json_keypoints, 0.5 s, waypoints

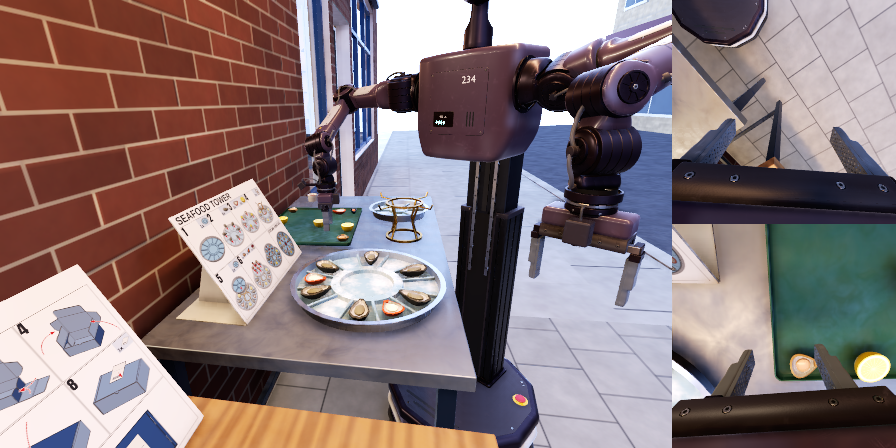R 268 -403 79, 0 0 -100, -72 -70 0, 69. L 380 389 197, 0 0 -100, 0 100 0, 110. Base. Camera 974 535 482, -59 -74 -33, -77 63 -5
{"right": {"points": [267.8, -402.8, 199.3, 300.3, -371.6, 79.5, 236.3, -433.7, 79.1]}, "left": {"points": [380.0, 388.9, 317.1, 379.9, 453.7, 197.0, 379.8, 323.7, 197.2]}, "base": [0.0, 0.0, 0.000]}

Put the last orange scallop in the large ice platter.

{"right": {"points": [125.1, -535.8, 198.8, 155.4, -502.9, 78.9, 95.2, -568.6, 78.8]}, "left": {"points": [380.2, 389.0, 316.9, 380.1, 453.9, 196.9, 380.0, 323.9, 197.0]}, "base": [0.1, 0.1, 0.000]}
